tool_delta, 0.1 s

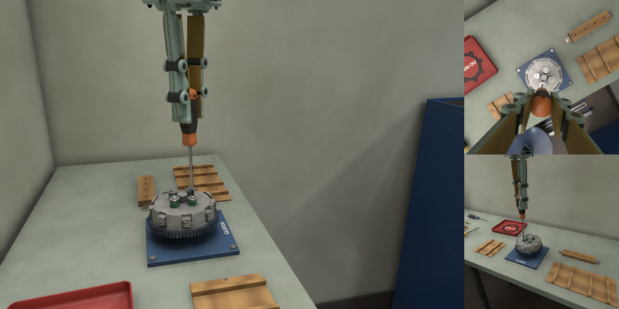R -77 126 632, -1 100 0, 42 0 91, 31. Base. Camera 395, 0 32 95, 100 0 0

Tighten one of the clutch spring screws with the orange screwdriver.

R501500502501500541491 B500500500
